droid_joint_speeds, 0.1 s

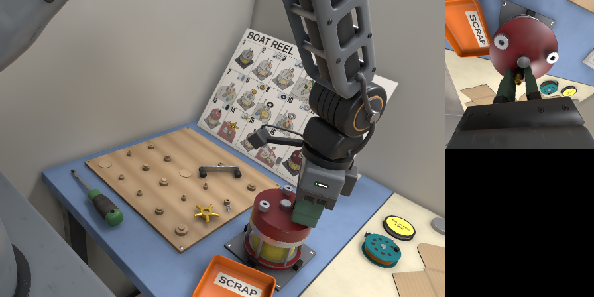R joints 19 38 105 0 37 45, 488 -149 109, 0 0 -100, 90 43 0, 20. Torso joints 519. Base. Camera 58 -277 455, 70 49 -52, 64 -75 15

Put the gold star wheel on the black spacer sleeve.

[0.00, -0.12, 0.02, 0.00, 0.10, 0.00, 0.67, 0.001, 0.000, 0.000, 0.00]
